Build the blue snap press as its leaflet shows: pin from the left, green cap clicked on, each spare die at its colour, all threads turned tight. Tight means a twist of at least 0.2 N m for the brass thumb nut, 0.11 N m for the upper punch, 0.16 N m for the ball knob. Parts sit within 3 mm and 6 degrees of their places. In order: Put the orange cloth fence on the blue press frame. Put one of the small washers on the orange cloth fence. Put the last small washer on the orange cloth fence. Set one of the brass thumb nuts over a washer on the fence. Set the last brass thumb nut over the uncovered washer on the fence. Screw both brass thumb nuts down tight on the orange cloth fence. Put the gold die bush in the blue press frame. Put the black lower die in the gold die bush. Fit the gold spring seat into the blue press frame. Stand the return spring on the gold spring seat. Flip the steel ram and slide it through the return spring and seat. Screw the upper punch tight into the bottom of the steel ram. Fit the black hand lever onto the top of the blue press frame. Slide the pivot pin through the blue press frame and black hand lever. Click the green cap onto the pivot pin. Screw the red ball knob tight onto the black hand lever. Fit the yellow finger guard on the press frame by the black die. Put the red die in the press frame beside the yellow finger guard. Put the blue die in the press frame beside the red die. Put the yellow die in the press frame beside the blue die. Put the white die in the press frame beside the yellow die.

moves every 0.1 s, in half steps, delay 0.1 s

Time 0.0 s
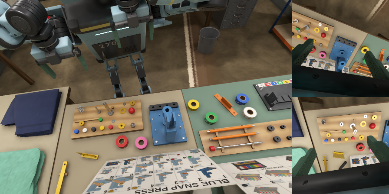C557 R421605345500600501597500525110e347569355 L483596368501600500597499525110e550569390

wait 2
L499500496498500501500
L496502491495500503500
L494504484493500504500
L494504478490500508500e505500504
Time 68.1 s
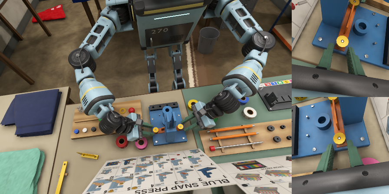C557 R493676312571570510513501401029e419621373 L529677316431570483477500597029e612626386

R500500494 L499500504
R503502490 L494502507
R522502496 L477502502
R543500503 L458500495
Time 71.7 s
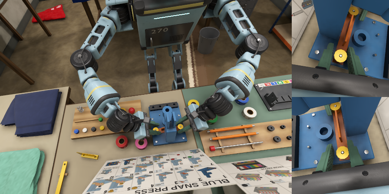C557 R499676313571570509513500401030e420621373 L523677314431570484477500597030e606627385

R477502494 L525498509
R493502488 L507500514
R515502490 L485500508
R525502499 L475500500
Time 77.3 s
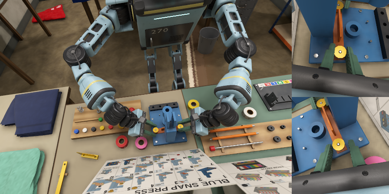C557 R496677312570571501500501400034e417621374 L523677315429571507509500600023e592629382

R497500497499480498500
R502500492
R514502495500498500500
R525500499
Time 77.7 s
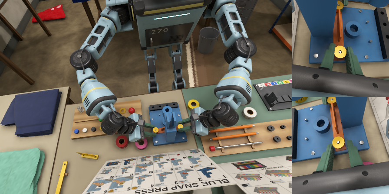C557 R496677311571570510513501401029e421622372 L523677315429571507509500600023e592629382

R534498499
R537498500
R525500507
R515500514
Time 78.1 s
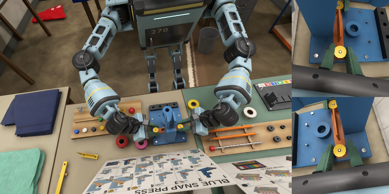C557 R501676312570570511514501401029e423622371 L523677315430571507509500600023e592629382

R491502512
R472500503
R465502501
R459502499
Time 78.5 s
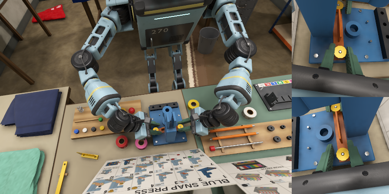C557 R500676313571569510514500401030e420622372 L523677315429571507509500600023e592629382

R471500494
R489500487
R509500488
R526500497
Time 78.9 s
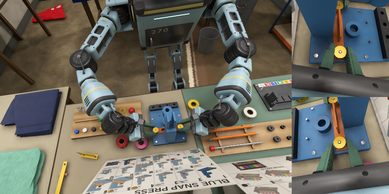C557 R496677311571570510514501401029e421623372 L523677315429571507509500600023e592629382

R533498501
R537498502
R527498507
R510498515
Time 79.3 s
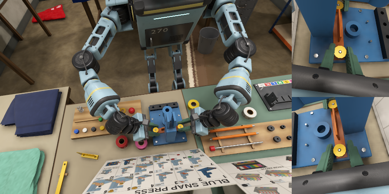C557 R502677312571570511514501401029e423622371 L523677315430571507509500600023e592629382

R491502512
R473502501500500500503
R468502497502492501500
R471500492501484502500
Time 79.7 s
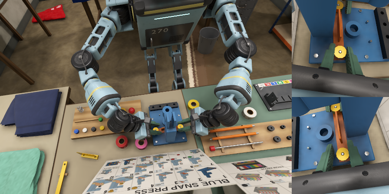C557 R500677313571570511514501401032e421623372 L523677315430571507509500600023e592629382

R491498494499480502500
R513498499500480500500
R514500504500488500500
R506500502500496500483
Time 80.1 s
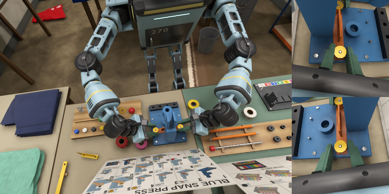C557 R499676313569570520528501404031e428623370 L523677315429571507509500600023e592629382

hold
hold
hold
R500500500500502500500
R500500500500518500500e473490509
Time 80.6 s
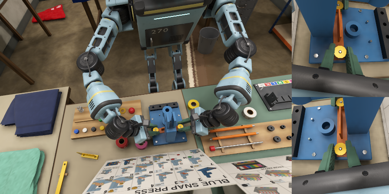C557 R499676313568570521528501404023e428623370 L523677315429571507509500600023e592629382

R501500498500538500500
R499500496500556500500
R497500495500572500500
R497498495500572500500
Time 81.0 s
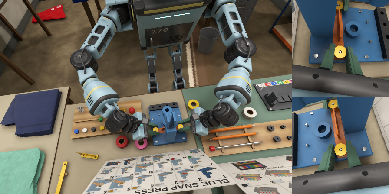C557 R499676312571571499499500400025e415619375 L523677315429571507509500600023e592629382

R497498497501560498500
R498498499501542496500
Re493474502
hold
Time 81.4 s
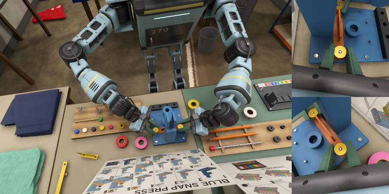C557 R499677311566570472461500408024e410612377 L523677315429571507509500600023e592629382

R501498502502500501500
hold
hold
R499498502500512500500
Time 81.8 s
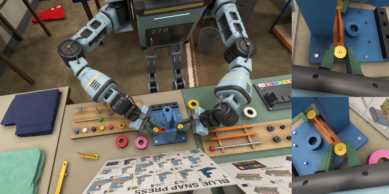C557 R499677311565571472460501408024e410612377 L523677315429570507509500600023e592629382

R500498500500524500500
R500498500500526500500
R499496502501524498500e510468494
R499496502502516499500
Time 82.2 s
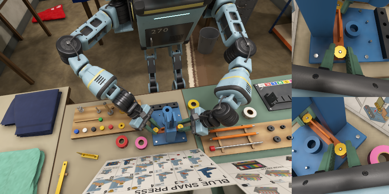C557 R499677311560571462447500415023e412604376 L523677315429570507509500600023e592629382

R499496504502508499500
hold
hold
R501496504501502498513 L500498500498502499513
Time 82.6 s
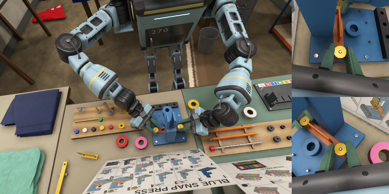C557 R499677311558571460443501418023e412603376 L523677315429570507509500600023e592629382

hold
L502500501500500500500
R499500498500502500500 L502502501
hold
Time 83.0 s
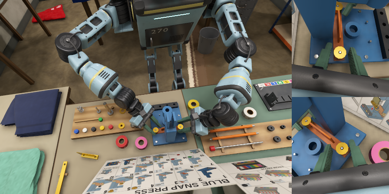C557 R499676312558570460442501418036e412603376 L523677315429571506509501600036e592629382

hold
hold
L500500500
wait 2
L498500501
hold
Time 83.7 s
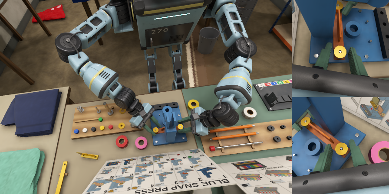C557 R499676311558570460442501419036e412603376 L523677315429570506509500600036e592629382

L500500500
hold
R500500500500500500495
R500502500501490502500
R500502500501480502500e493526504
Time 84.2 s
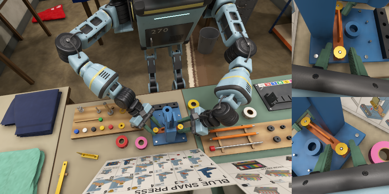C557 R499676311558571460443501418031e412603376 L523677315429570506510500600036e592629382

R502500501499470502500
R499502502499462502500e492570506
R499502502500456500500e501576504
R498502501501458498500
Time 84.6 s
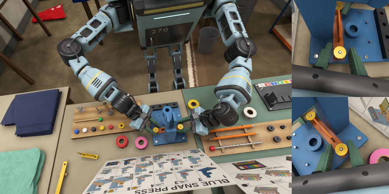C557 R499677312565572476464501407031e411617377 L523677315429570507510500600036e592629382

R502498501499464498500
R501500502499476498500
R501500502500490500483
R500500500500498500500
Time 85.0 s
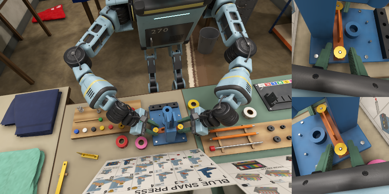C557 R499676312571570491486501401031e413621376 L523677315429571506510500600036e592629382

hold
hold
hold
R500500500500504500500
R500500500500514500500
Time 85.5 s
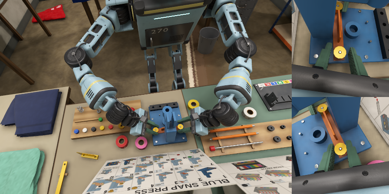C557 R499676312571570491486501401025e413621376 L523677315429570506510500600036e592629382

R500500500500520500500
R500498500500522500500
R500498500500516500500
hold
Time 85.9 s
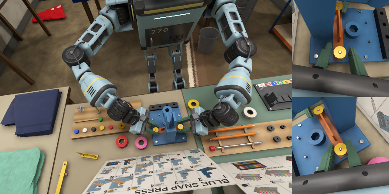C557 R499676312569571482474501404025e411619377 L523677315429570506510500600036e592629382

R499498502501504498500
hold
hold
R499500502500506500500
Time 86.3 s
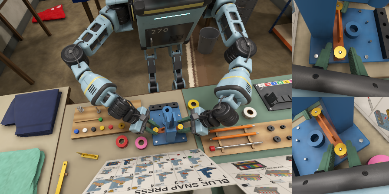C557 R499676311569570480472501404025e410619377 L523677315429570506510500600036e592629382

R498500501499512502500
R498500499501518502500
R500498500502518501500
R499498502501514498500
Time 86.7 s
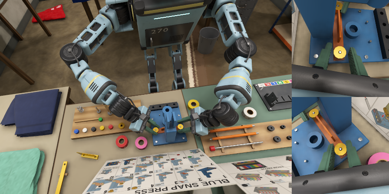C557 R499676311566571474462501407024e410615378 L523677315429570506510500600036e592629382

hold
hold
R499498502500502500500
R500498500500512500500
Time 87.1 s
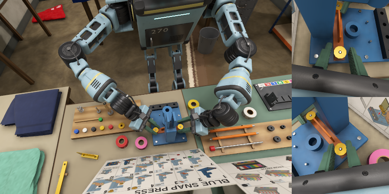C557 R499676311565570471458501409024e409615378 L523677315429570506510500600036e592629382

R500498500500522500500
R499498502500528500500
R499498502502528501500
R499498502502518499500
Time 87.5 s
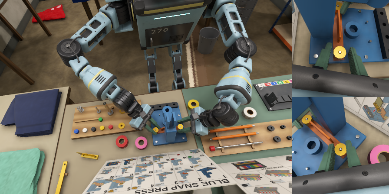C557 R499677311559571460444500417023e410609377 L523677315429570506510500600036e592629382

hold
hold
R501498504501504498513
hold
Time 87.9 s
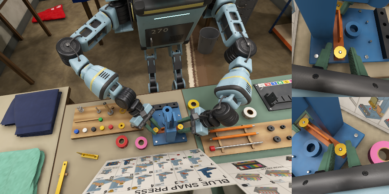C557 R499677311557571458440501420023e410609377 L523677315429570506510500600036e592629382

hold
hold
hold
hold
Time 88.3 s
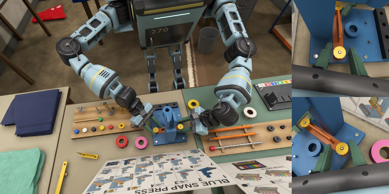C557 R499676311557570458439501421036e409609377 L523677315429570506510500600036e592629382

hold
R480482511499498502510 L518482501
R463466521501494502500 L537468500
R455470519501484502500 L542464507501496498500
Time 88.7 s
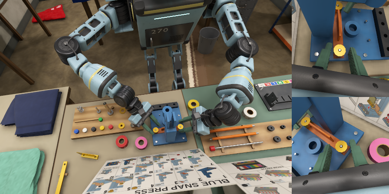C557 R495673313557571459441501420046e405607380 L527674315429571506509501600036e596627382

R459484512503474503500 L535472516504490495500
R461488506503470503500e476522520 L535474518504488495500
R463490507503470503500e481532518 L534472520504488495500
R456492509501462502500e483540518 L541468526504484493500
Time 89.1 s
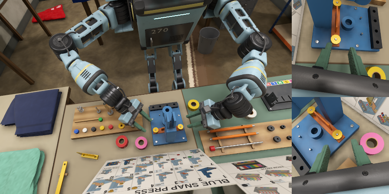C557 R486670316563573473458502409046e400610385 L535667319432573502501498600036e610624385

R448490509501450502500e493540511 L552460537505478489500
R439492510502442501500 L562456546508470488500
R435488509502436494500 L569450552508464488500
R428486512503432490500 L574448555508460488500
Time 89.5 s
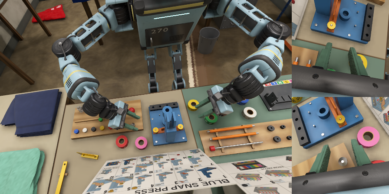C557 R473667318569572501499503400046e400617385 L548658328439579491479495598036e629616394

R425486511501434488500 L573446553508458488500
R423488508500440485500 L569450552505458489500
R442510509501456488500 L571448552505456491500
R467534506502474494500 L575444553505454491500
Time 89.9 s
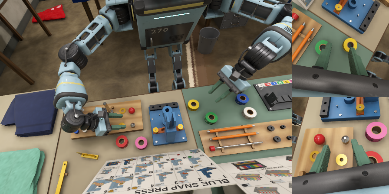C557 R458665320570564531540501408046e409620379 L563646340451584476448495586036e644606407

R487532503501488498500 L578442556503452490500
R496514501 L578442556500452492500
L578442556499454496500
L578440556499456498500
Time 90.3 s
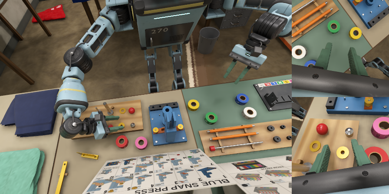C557 R456669320569563535545500411046e412622377 L580633352467586461422498562036e655600424

L575440558499460498500
L572442555496466499500
L560452545498474499500
L544466535500482500500
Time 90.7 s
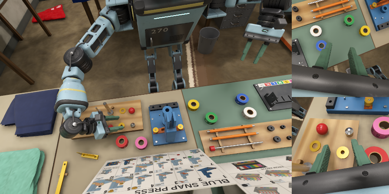C557 R456669320569563535545500410046e412622377 L595621364478585451408499540036e661598440

L524482519500492500500
hold
hold
L501500498
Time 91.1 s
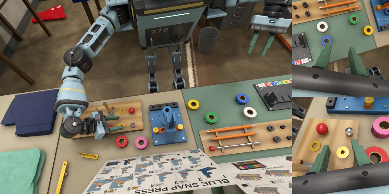C557 R456669320569563535545500410046e412622377 L598619366480585451407499536036e662598443

hold
R500506500
R501522502
R503534503
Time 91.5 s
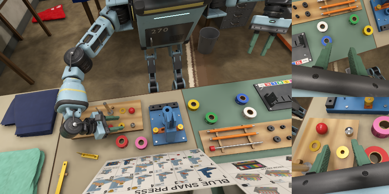C557 R456671320569563535545500410046e413623377 L598619366480585451407499536036e662598443

R504536501
R502528501
R500514500
hold
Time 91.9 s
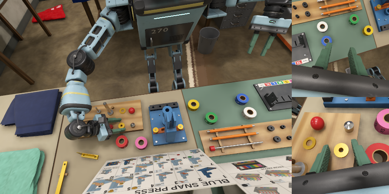C557 R457677320569563535544500410046e414625377 L598619366480585451407499536036e662598443

hold
R499500502500500500476
hold
R500500500
hold
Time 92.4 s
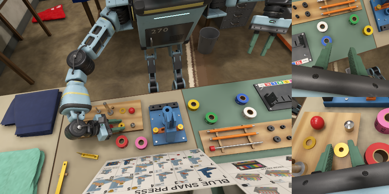C557 R457677321569563535544500410029e414625377 L598619366480585451407499536036e662598443

hold
hold
R500476500500500500491
R504450499499502502500
R524434494498516506500
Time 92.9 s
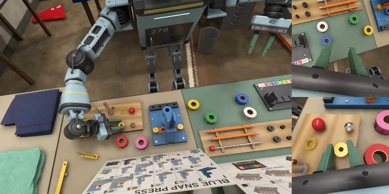C557 R457672320569564534544500410028e412623377 L598619366480585451407499536036e662598443

R548438490499532510500e454462525
R567464489499548512500e450468532
R581494493497560512500
R581506501498564508500
